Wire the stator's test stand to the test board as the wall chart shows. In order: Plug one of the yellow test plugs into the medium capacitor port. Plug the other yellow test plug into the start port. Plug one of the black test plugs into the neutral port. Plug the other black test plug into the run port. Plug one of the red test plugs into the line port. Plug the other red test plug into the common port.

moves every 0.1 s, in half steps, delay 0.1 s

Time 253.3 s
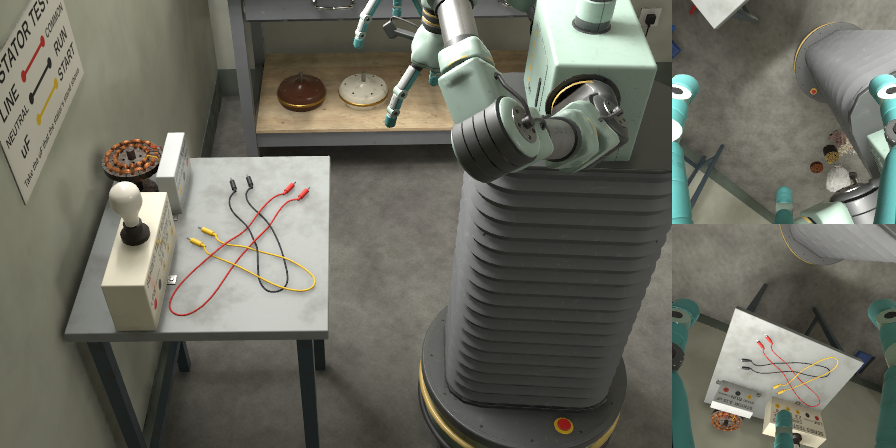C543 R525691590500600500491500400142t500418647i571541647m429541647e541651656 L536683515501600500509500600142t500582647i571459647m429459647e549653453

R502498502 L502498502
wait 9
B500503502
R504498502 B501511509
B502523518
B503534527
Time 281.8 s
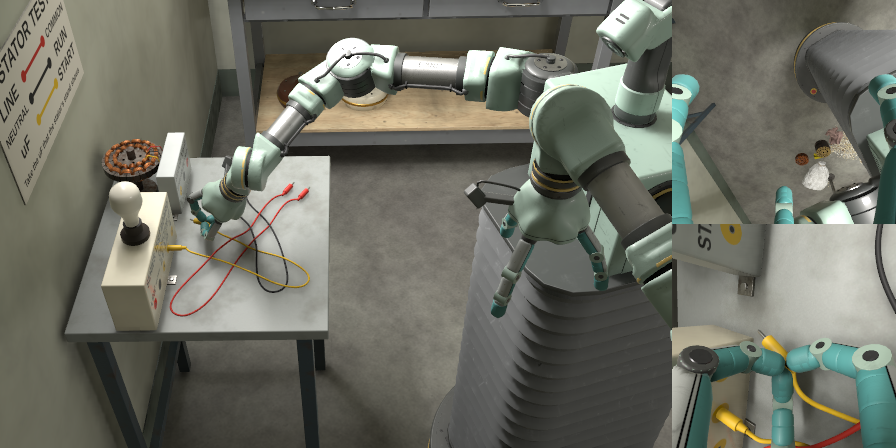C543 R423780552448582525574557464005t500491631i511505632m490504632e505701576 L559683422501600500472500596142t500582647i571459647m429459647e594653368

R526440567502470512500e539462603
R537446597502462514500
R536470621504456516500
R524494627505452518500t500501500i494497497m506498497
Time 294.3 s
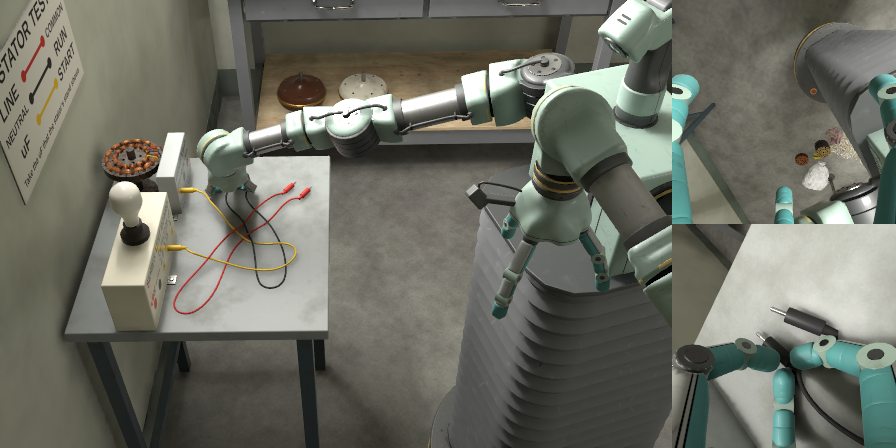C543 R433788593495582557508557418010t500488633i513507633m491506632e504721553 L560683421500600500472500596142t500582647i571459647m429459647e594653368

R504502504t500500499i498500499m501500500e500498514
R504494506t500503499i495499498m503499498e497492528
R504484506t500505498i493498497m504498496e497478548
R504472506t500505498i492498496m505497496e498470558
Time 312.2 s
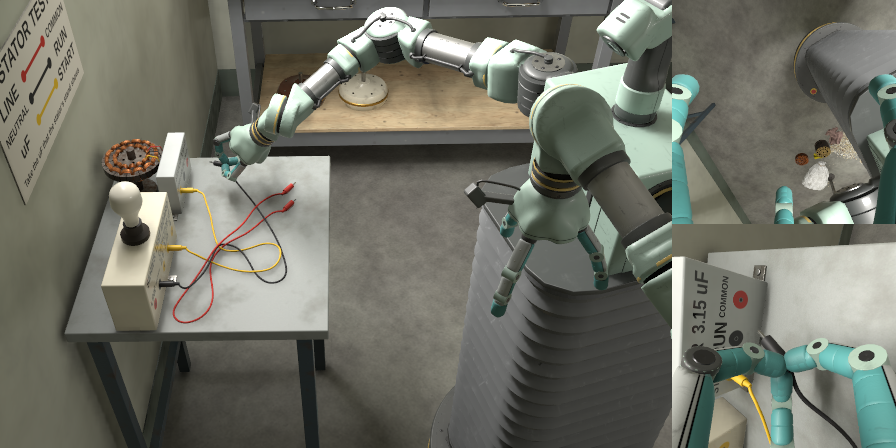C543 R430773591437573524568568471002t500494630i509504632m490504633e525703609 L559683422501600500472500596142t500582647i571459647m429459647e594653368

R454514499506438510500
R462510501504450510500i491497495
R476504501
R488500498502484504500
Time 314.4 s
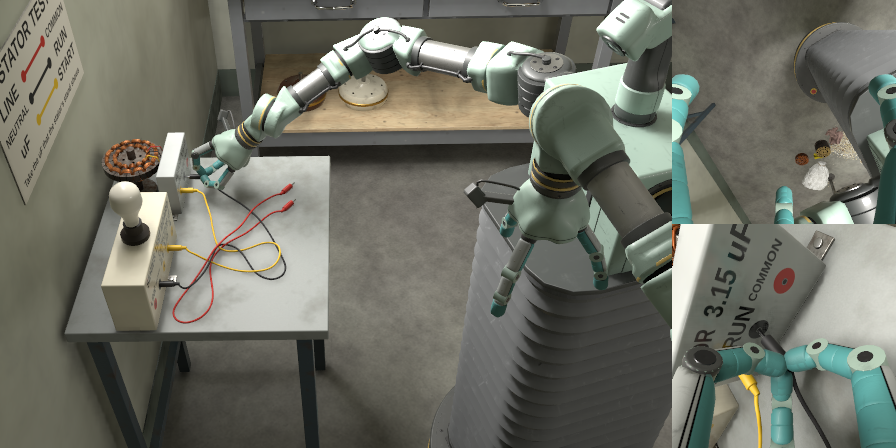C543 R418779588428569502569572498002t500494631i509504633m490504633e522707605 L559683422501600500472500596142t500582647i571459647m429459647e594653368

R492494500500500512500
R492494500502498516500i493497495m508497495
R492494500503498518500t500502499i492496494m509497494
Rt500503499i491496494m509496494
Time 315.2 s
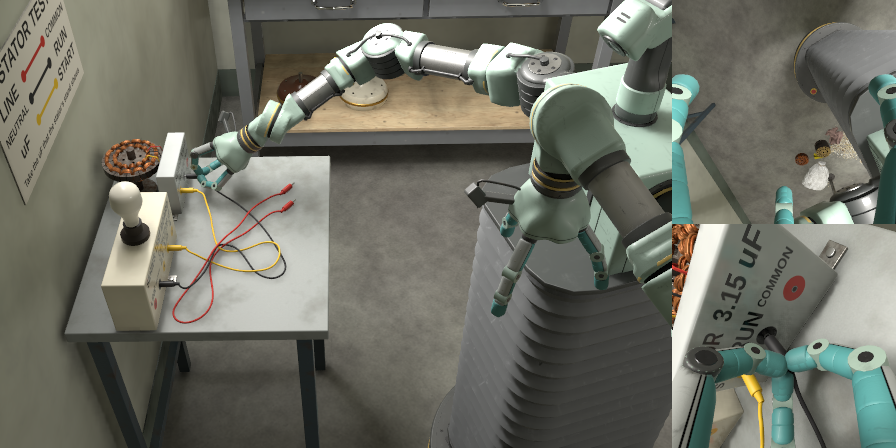C543 R416778589422562502562578499002t500495631i509505633m490504633e523711606 L560683422501600500472500596142t500582647i571459647m429459647e594653368

R494496498500500516500
R488496498501500530500
R482498501499500530500
R476496501 L502498500
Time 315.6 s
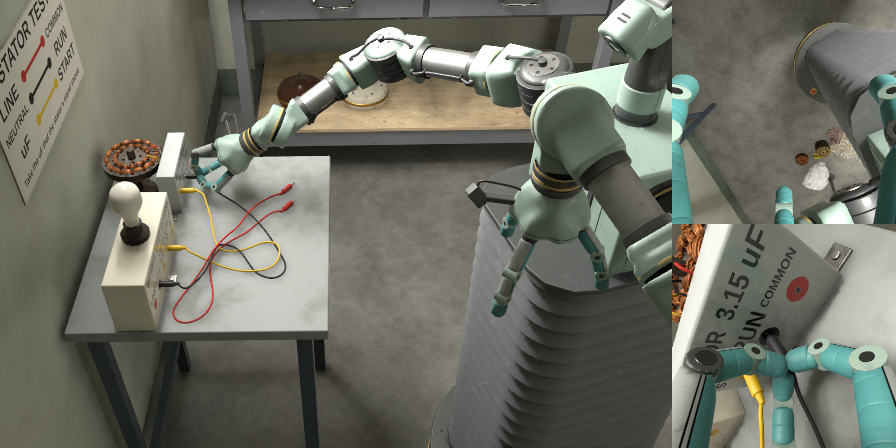C543 R415778588416554502554584499002t500495630i509505633m490505633e525716607 L560683422500600500472500596142t500582647i571459647m429459647e594653368

R472496499
R472496497
R472494497
R472492501
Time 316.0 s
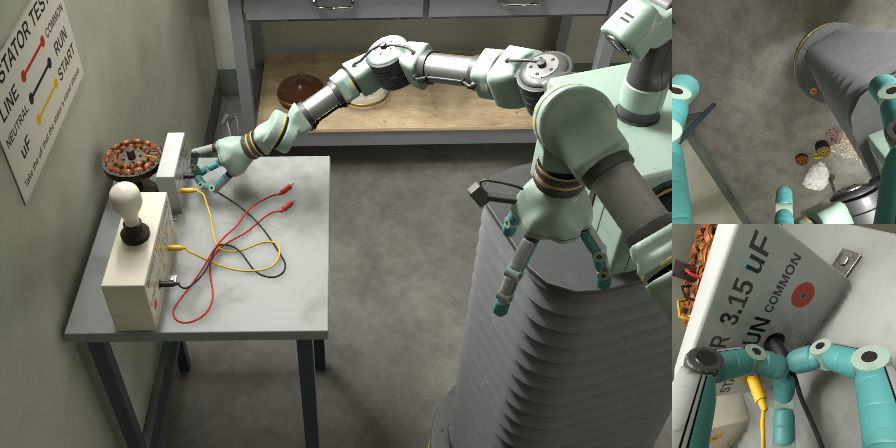C543 R414778589414551502551586499002t500496629i510506632m490506632e525718606 L560683422500600500472500596142t500582647i571459647m429459647e594653368

R474494503
R476498505t500499502i492495498m507495498
R484498502
R492496500
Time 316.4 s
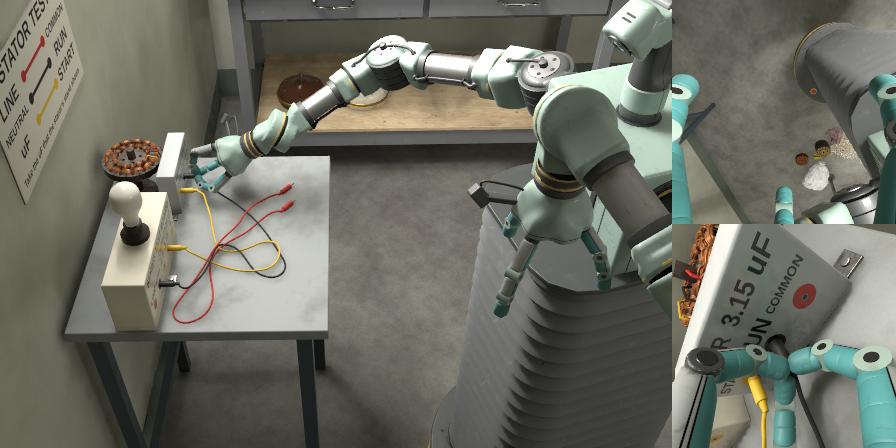C543 R414778589414551501551586499003t500496629i510507631m490507631e525718606 L560683422500600500472500596142t500582647i571459647m429459647e593653368

R500496498
R504496498500500502500
R508496496
R510496496t500501500i492495496m508496496
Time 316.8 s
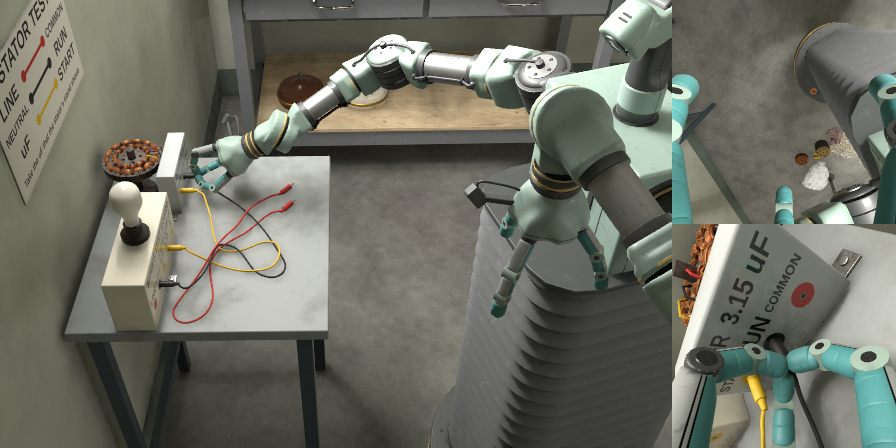C543 R414778589414551501550586499002t500495631i509505633m490505633e526718607 L559683422501600500472500596142t500582647i571459647m429459647e593653368

R510494496t500502499i491495495m509496495
Rt500503498i490495494m509496494
Ri490495493m509496493
Rm510496493
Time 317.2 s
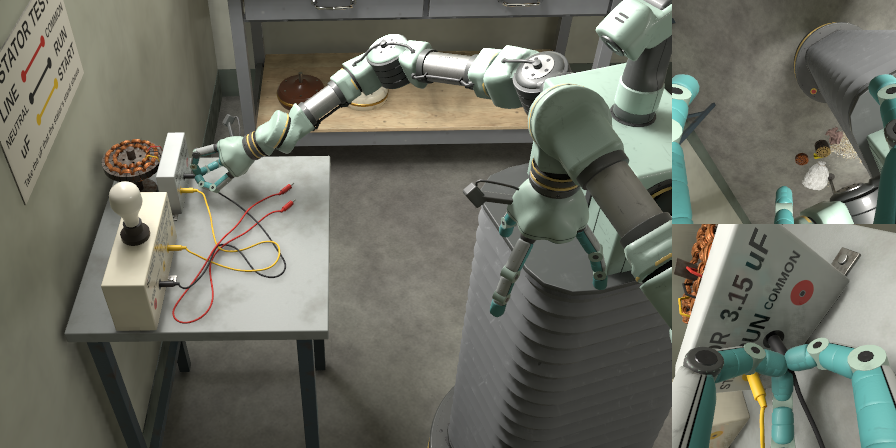C543 R415778588413550501550587499002t500494631i510504634m491504634e527718608 L559683422501600500472500596142t500582647i571459647m429459647e594653368

hold
hold
R504496500t500502498i491497494m508497494
Rt500496500i498500496m502501496
Rt500488502i505505498m495505498
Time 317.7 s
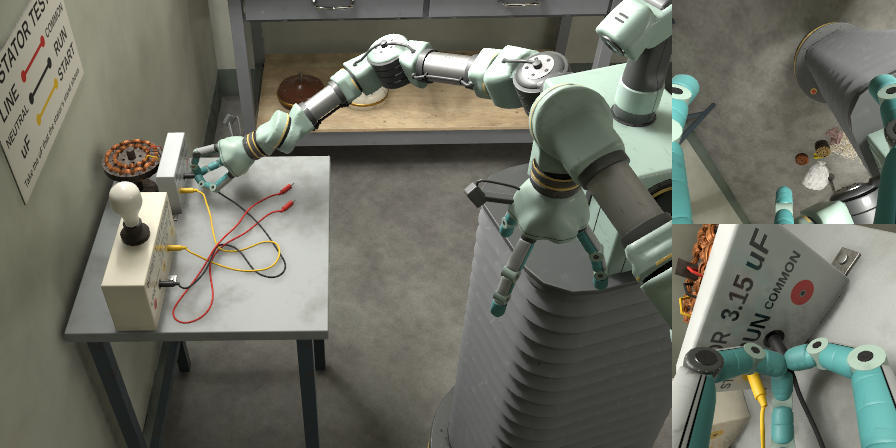C543 R415778588413550501550587499002t500494631i510504634m491504634e527718608 L559683422501600500472500596142t500582647i571459647m429459647e594653368

Rt500486502i508506499m492506499
Rt500490501i508506500m492507501
Rt500496500i505503501m495503501
Ri501501501
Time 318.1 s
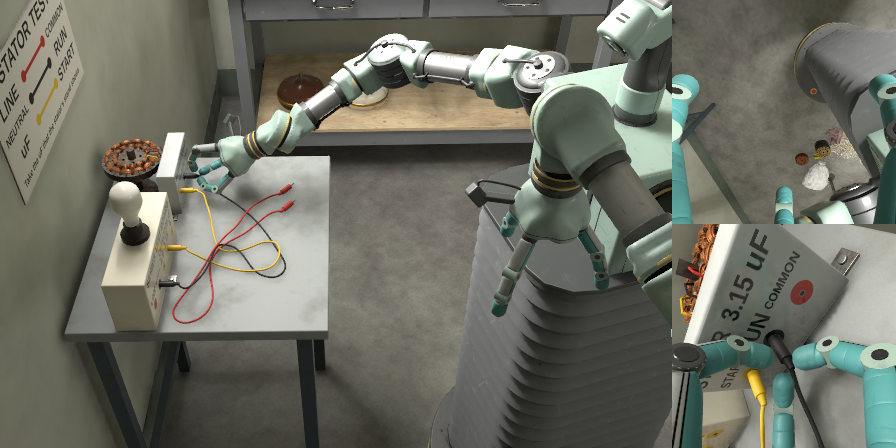C543 R415778589413550501550587499021t500481633i516509632m484509632e527718608 L560683422501600500472500596142t500582647i571459647m429459647e594653368

hold
hold
R504496498
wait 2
R510488500500500496500
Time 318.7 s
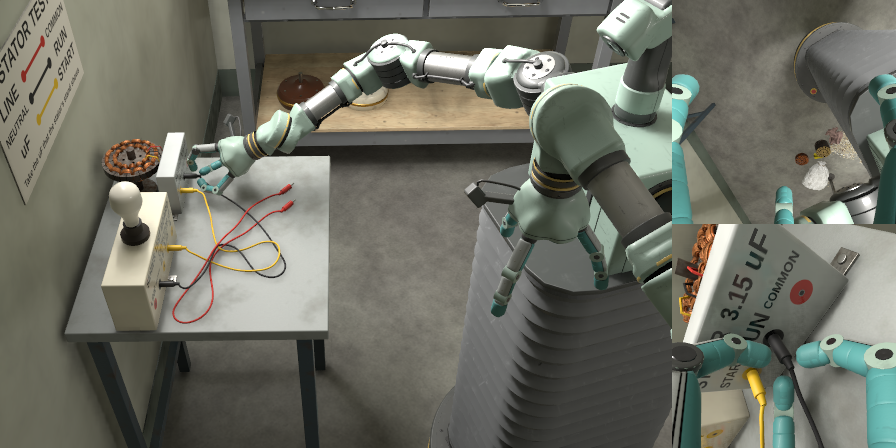C543 R415778589413550501550587499024t500480633i517510633m482510633e527718608 L560683422501600500472500596142t500582647i571459647m429459647e594653368

R520476499500500490500
R532456499501500478500
R542440499499502470500
R542444495497514472500
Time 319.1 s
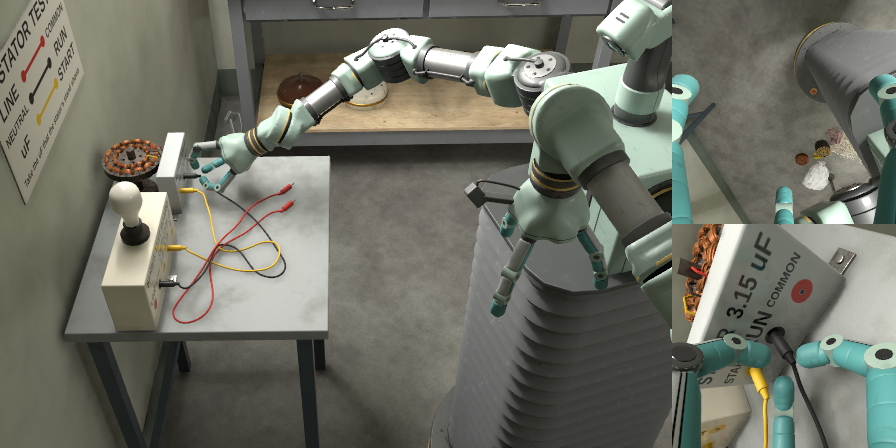C543 R417776589416554501554584499024t500480633i517510633m482510633e528714610 L559683422501600500472500596142t500582647i571459647m429459647e594653368

R540456491493530478500
R542466485492550486500
R545466483490566490500
R551466478490576494500
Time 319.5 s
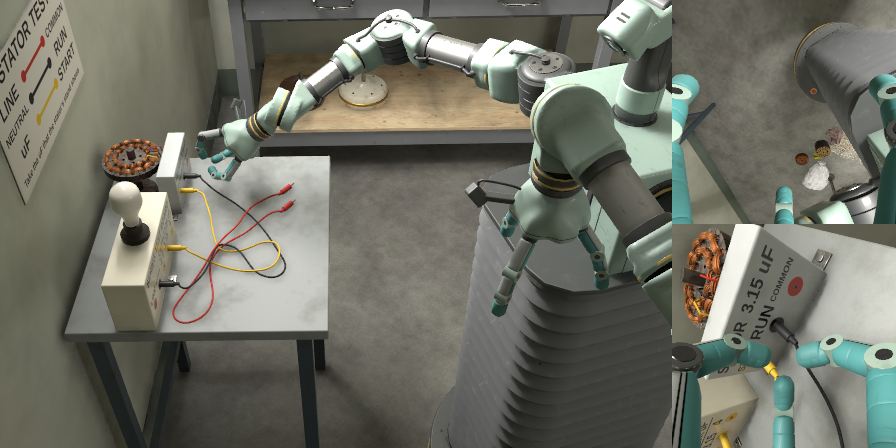C543 R424768588425565513564576486024t500480633i517510633m482510633e527706611 L560683422501600500472500596142t500582647i571459647m429459647e594653368

R557468474490580494500
R563474472490580494500
R567480472490582494500
R571486472492582492500
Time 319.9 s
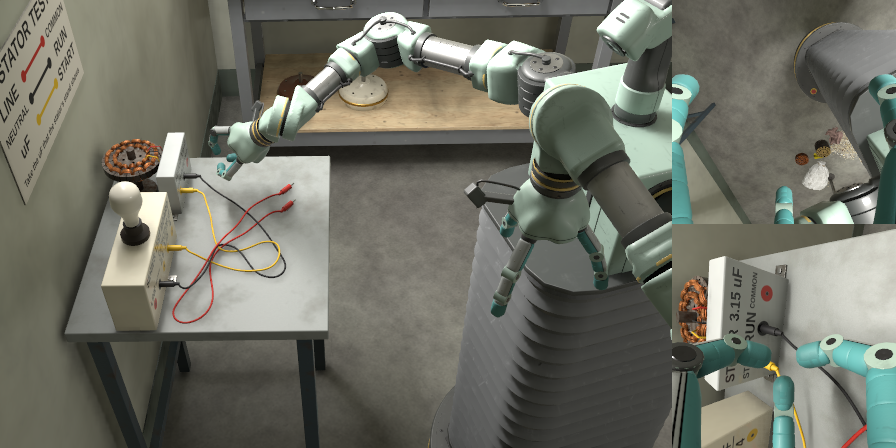C543 R434764585438569538554572456024t500480633i517510633m482510633e522705606 L559683422501600500472500596142t500582647i571459647m429459647e594653368

R571490472490582492500
R569496474490582492500
R569504476490582492500
R567512478490582492500
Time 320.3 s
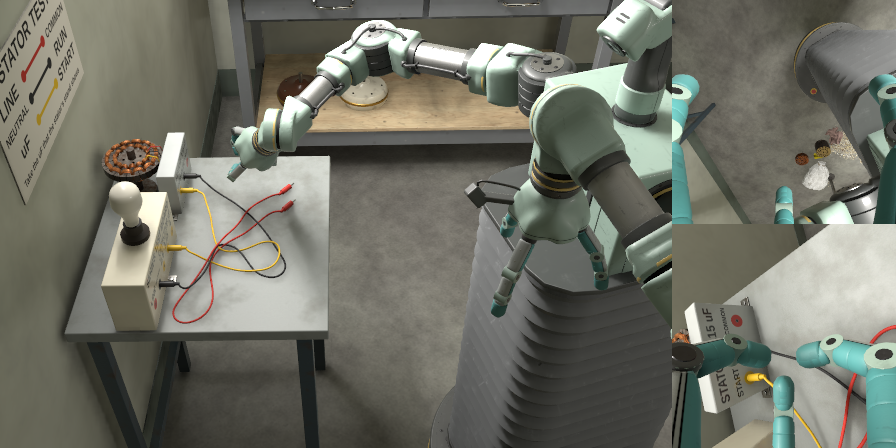C543 R445764581462574555532567433024t500480633i517510633m482510633e515705597 L559683422501600500472500596142t500582647i571459647m429459647e594653368

R563516482490582492500
R558522488490582494500
R552530492490582492500
R544538499490582492500
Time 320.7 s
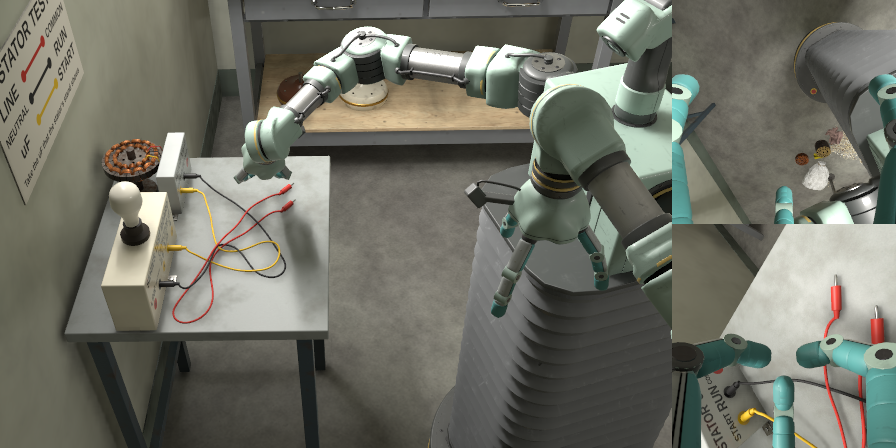C543 R455767579491578562502562421024t500480633i517510633m482510633e510704589 L560683422501600500472500596142t500582647i571459647m429459647e594653368

R536542503490580492500
R528540505492570494500
R518534507492556496500
R512522506496536498500
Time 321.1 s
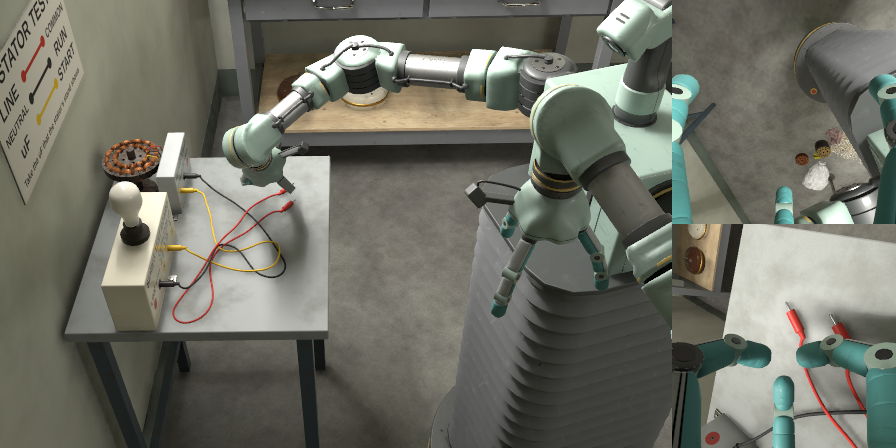C543 R461774579519581555471559424024t500480633i517510633m482510633e508706582 L559683422501600500472500596142t500582647i571459647m429459647e594653368

R506510504
hold
hold
hold
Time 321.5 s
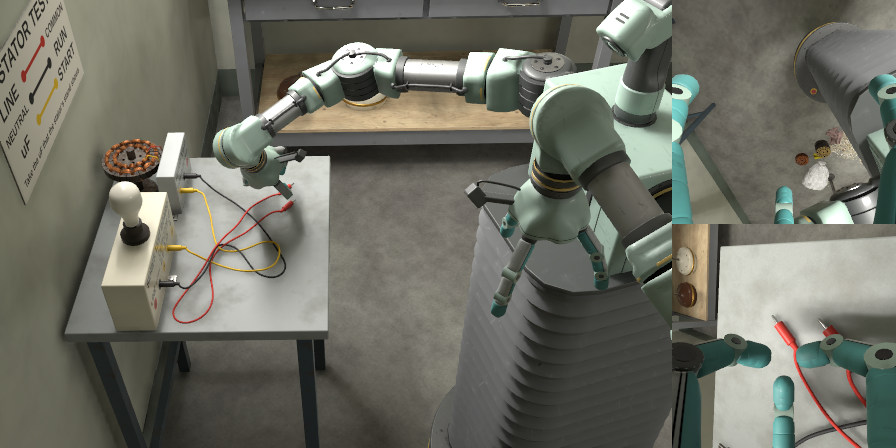C543 R462776580526582552463558427024t500480633i517510633m482510633e507707581 L560683422501600500472500596142t500582647i571459647m429459647e594653368

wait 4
R502498502
hold
hold
hold
R502504506498512500500
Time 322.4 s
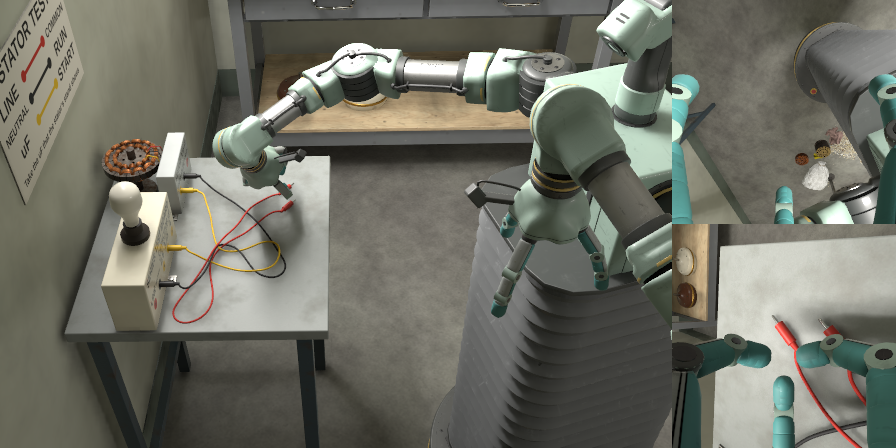C543 R462776580526582552463558427024t500480633i517510633m482510633e507707581 L560683422501600500472500596142t500582647i571459647m429459647e594653368

R502512512498524500500
R503522518500540500500
R503526520500548500500
R503528522500552500500
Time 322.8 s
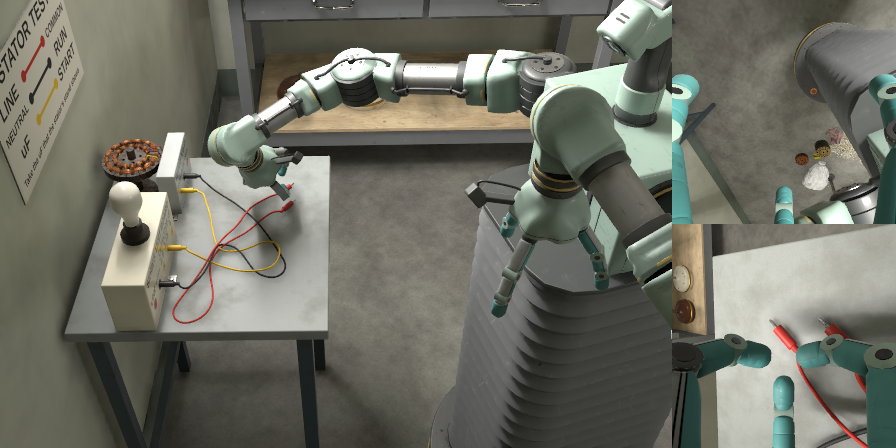C543 R462779582534582546451557434024t500480633i517510633m482510633e506710576 L560683422501600500472500596142t500582647i571459647m429459647e594653368

R505524520500550500500
R506522516500544502500
R510522514500530502500
R512524512500518502500
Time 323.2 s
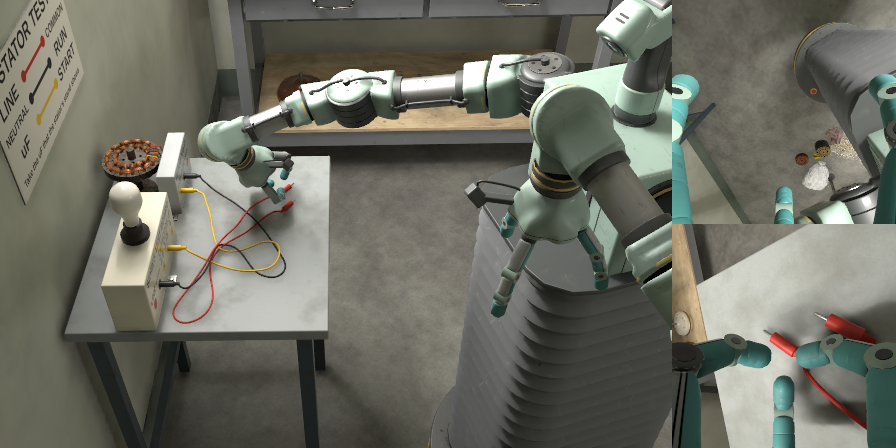C543 R462784585545582536436557448024t500480633i517510633m482510633e504715566 L559683422501600500472500596142t500582647i571459647m429459647e594653368

R512524508
R512520504e496530450
R510514500e499520468
R510506498t500506500i495497500m504498500e500512484
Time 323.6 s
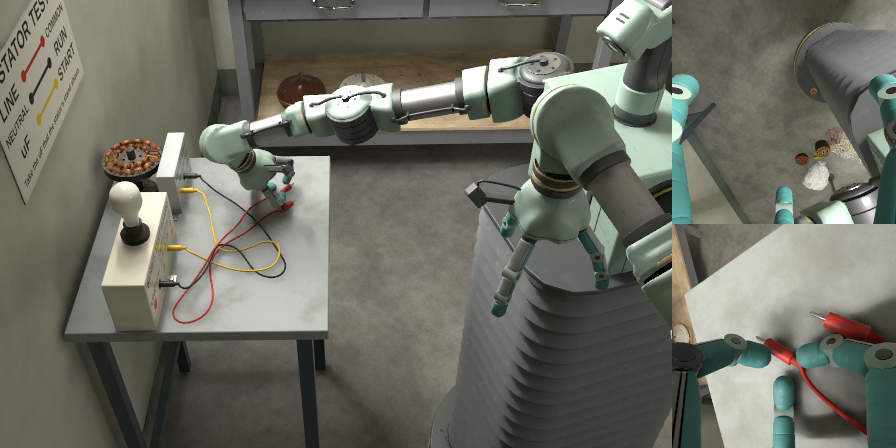C543 R463788585546582534435557450024t500480633i517510633m482510633e504719560 L560683422501600500472500596142t500582647i571459647m429459647e594653368

R510502498e498508492
R510502500t500505500i495497500m505498500e500508490
Rt500504500i495497500m505498500
Rt500504500i495498500m505498500
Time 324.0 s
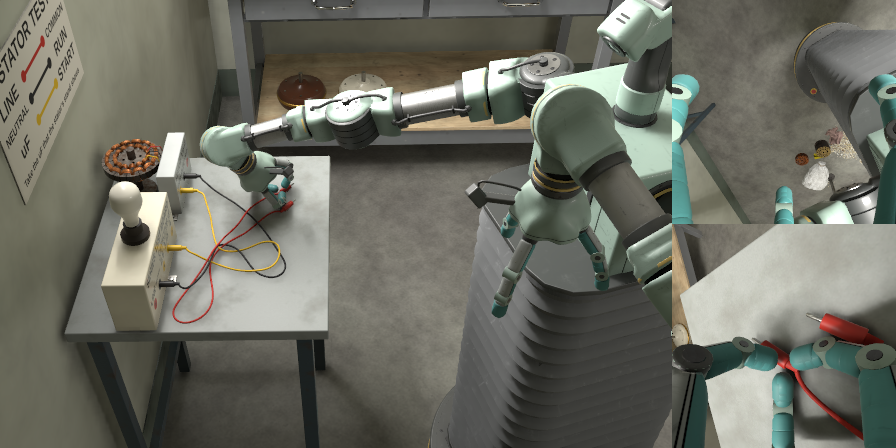C543 R463788585545582534434557450012t500486633i512506633m487507632e504720559 L560683422501600500472500596142t500582647i571459647m429459647e594653368

Rt500499500i495498499m505498500
Ri499500499m505498500
Rt500501499i497499498m502499498
R510498502t500505498i495498497m504499497
